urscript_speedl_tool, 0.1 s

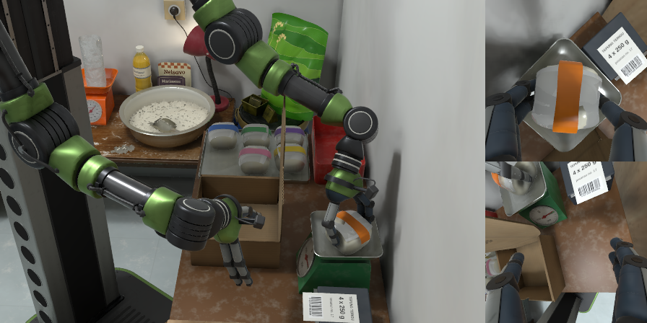R 16 911 932, 41 88 24, -20 35 -91, 126, tips 0 -75 146, 12 74 147, -12 74 147. L 237 943 1016, 18 96 -23, -78 -1 -63, 67, tips 0 44 145, 12 -42 146, -12 -39 147. Base. Camera 1098, 0 60 80, 100 0 0

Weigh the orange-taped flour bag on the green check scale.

speedl(in_tool([-0.002, -0.004, -0.001, 0.00, 0.00, 0.00]), a=5) # right
rq_move(0) # right
set_thumb([0.000, 0.000, 0.000]) # right
set_index([0.000, 0.000, 0.000]) # right
set_middle([0.000, 0.000, 0.000]) # right
speedl(in_tool([0.000, 0.000, 0.000, 0.00, 0.00, 0.00]), a=5) # left
rq_move(149) # left
set_thumb([0.000, 0.000, 0.000]) # left
set_index([0.000, 0.000, 0.000]) # left
set_middle([0.000, 0.000, 0.000]) # left
set_base([0.000, 0.000, 0.00])
